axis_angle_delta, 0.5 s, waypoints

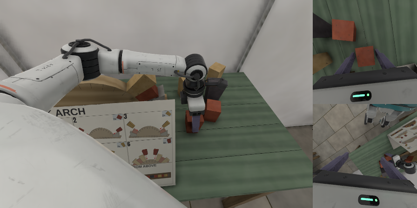R 411 -160 1237, 0 0 -100, 0 100 0, 128. L 516 128 854, 9 -14 -99, -82 -57 1, 80. Base. Head 35 49. Camera 134 45 1369, 54 38 -75, 57 -82 0

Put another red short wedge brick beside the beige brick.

right position: 0.0 0.0 0.0
left position: 0.0 -0.2 -1.1; rotation: -0.09 -0.97 -0.23 0.5; gripper: 3.6
base: 0.0 0.0 0.0
head: -0.1 0.0
